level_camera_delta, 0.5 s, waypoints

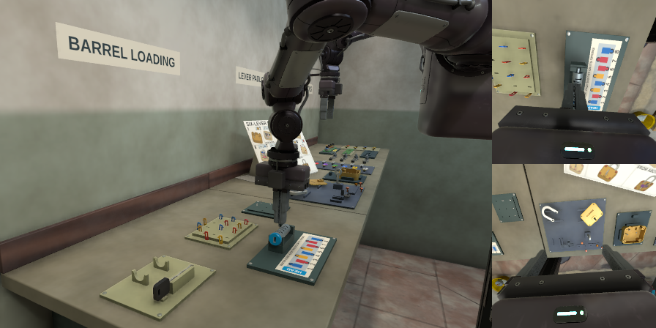R 294 39 1158, 0 100 0, 43 0 90, 110. L 84 251 678, 0 100 0, 90 0 -44, 2. Base. Camera 325, 0 19 98, 100 -3 0

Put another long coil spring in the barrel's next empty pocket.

R500500500500500500500 L500500502500500500498 B500500500
